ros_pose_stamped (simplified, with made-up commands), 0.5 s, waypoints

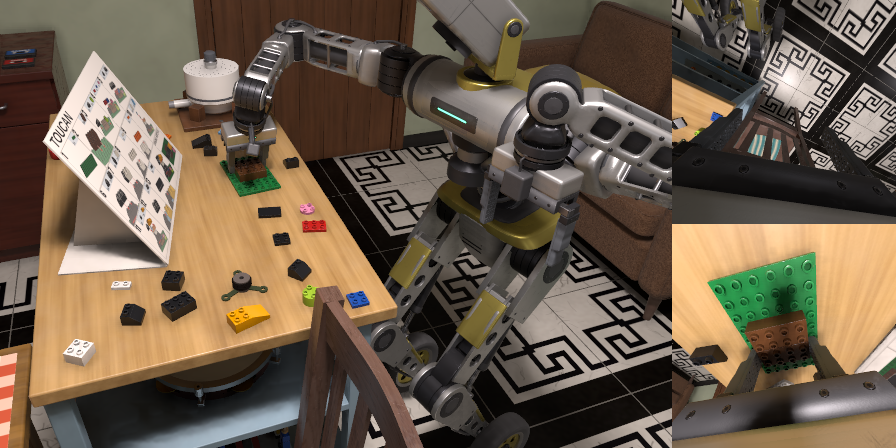R 349 -381 845, -6 -32 -95, 98 -18 0, 63. L 270 300 1026, 0 0 -100, 0 100 0, 110. Base. Camera 877 692 1509, -48 -66 -57, -82 58 2
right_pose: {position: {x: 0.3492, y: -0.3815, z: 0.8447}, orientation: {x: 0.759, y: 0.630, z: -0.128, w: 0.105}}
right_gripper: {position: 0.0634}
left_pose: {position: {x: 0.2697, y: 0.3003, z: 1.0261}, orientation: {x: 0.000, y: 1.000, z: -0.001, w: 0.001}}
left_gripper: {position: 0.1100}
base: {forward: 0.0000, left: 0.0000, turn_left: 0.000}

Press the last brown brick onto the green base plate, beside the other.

right_pose: {position: {x: 0.3492, y: -0.3831, z: 0.8477}, orientation: {x: 0.758, y: 0.629, z: -0.133, w: 0.108}}
right_gripper: {position: 0.0510}
left_pose: {position: {x: 0.2704, y: 0.2995, z: 1.0265}, orientation: {x: 0.000, y: 1.000, z: 0.000, w: 0.000}}
base: {forward: -0.0001, left: 0.0001, turn_left: 0.000}
